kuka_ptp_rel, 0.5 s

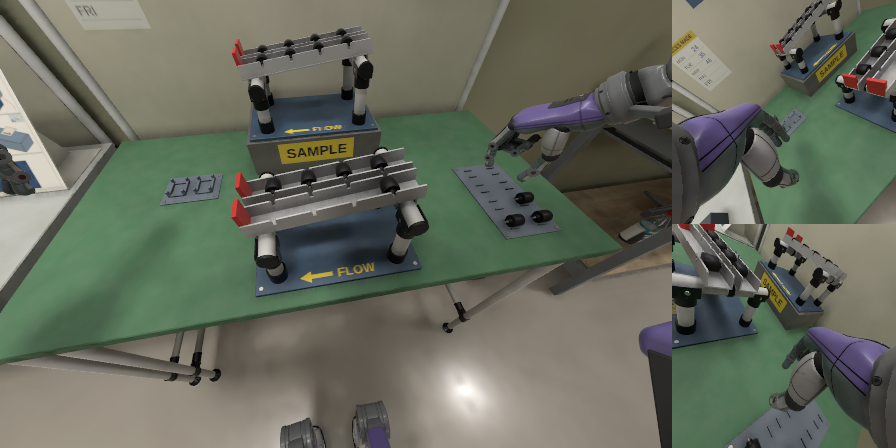R joints 66 97 -36 107 111 -56 -25, 442 -401 1007, 0 0 -100, 84 54 0, 28, tips 15 17 124, 15 76 126, 7 43 74, -10 40 66. L joints 152 93 -96 125 94 -77 18, 409 330 1097, 0 -1 -100, -96 29 0, 46, tips 15 -16 124, 24 -77 125, 7 -77 126, -10 -40 66. Torso joints 405. Base. Head -11 52. Camera 168 -15 1278, 60 -12 -79, -20 -98 0

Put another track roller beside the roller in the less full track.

R: PTP_REL {A1 -4.66, A2 2.09, A3 -7.27, A4 -9.45, A5 -3.24, A6 12.41, A7 7.71}
R: GRIP(27.3)
L: GRIP(45.9)
